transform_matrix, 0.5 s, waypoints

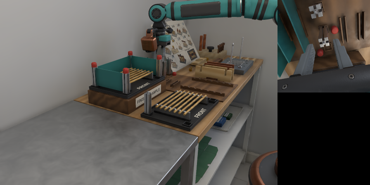R 733 324 122, 0 0 -100, -98 -21 0, 36. Base. Camera -117 1295 439, 67 -65 -36, -70 -71 -1
matrix: 0.211 -0.977 -0.002 0.733 -0.977 -0.211 -0.003 0.324 0.003 0.002 -1.000 0.122; gripper: 0.036
base: 0.000 0.000 0.000

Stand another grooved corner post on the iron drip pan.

matrix: 0.211 -0.977 0.003 0.732 -0.977 -0.211 0.005 0.324 -0.004 -0.004 -1.000 0.084
